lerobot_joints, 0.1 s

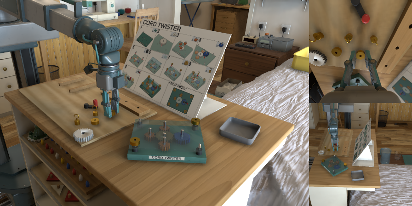R joints -5 81 118 117 0 -81 -5, 734 61 31, 0 0 -100, -18 98 0, 23. Torso joints 675. Base. Camera 1342 -390 430, -61 66 -44, 73 69 2
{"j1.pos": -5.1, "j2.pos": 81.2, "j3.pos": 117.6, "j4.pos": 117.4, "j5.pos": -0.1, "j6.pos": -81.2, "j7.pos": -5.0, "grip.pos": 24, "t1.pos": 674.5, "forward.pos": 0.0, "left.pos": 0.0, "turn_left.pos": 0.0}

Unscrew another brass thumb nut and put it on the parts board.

{"j1.pos": -5.1, "j2.pos": 80.8, "j3.pos": 117.9, "j4.pos": 117.7, "j5.pos": -0.1, "j6.pos": -80.8, "j7.pos": -4.8, "grip.pos": 40, "t1.pos": 674.6, "forward.pos": 0.0, "left.pos": -0.2, "turn_left.pos": 0.0}
